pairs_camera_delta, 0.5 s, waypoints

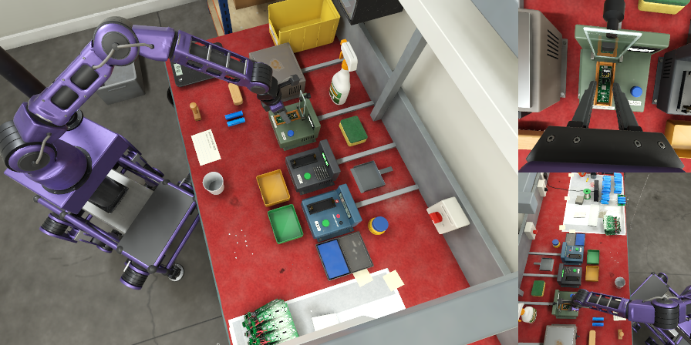R 92 -197 1042, 37 25 89, 28 89 -36, 31. Camera 958, -5 -37 -93

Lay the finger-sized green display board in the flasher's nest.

position x=+1 y=-12 z=-25 rotation rx=+1.4 ry=+4.4 rz=-1.8 grip=-1
